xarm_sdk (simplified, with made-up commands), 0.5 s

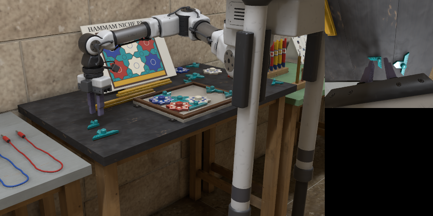R 658 244 56, 0 0 -100, -98 -22 0, 28. Base. Camera -408 869 504, 71 -61 -34, -66 -75 -2
arm.set_servo_cartesian([657.5, 243.6, 55.9, 179.9, 0.0, -77.3])
arm.set_gripper_position(215)
base.move(0.0, 0.0, 0.0)

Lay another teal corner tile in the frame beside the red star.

arm.set_servo_cartesian([656.8, 250.2, 49.7, 180.0, 0.1, -77.8])
